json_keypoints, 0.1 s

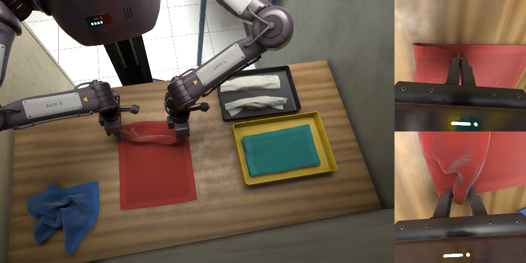R 303 -112 34, 21 -4 -98, 96 -17 22, 32. L 395 109 52, 27 -4 -96, 95 -16 27, 4. Base. Camera 701 29 1012, -30 14 -94, 32 95 3
{"right": {"points": [277.6, -107.5, 151.3, 278.1, -107.5, 28.6, 328.0, -116.3, 39.7]}, "left": {"points": [363.1, 112.8, 167.4, 406.9, 106.6, 55.2, 384.1, 110.4, 48.7]}, "base": [0.0, 0.0, 0.000]}

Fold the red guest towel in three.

{"right": {"points": [278.3, -107.3, 151.5, 278.1, -107.5, 28.7, 328.1, -116.3, 39.6]}, "left": {"points": [363.2, 112.8, 167.4, 405.0, 107.0, 54.6, 386.0, 110.1, 49.2]}, "base": [0.0, 0.1, 0.000]}
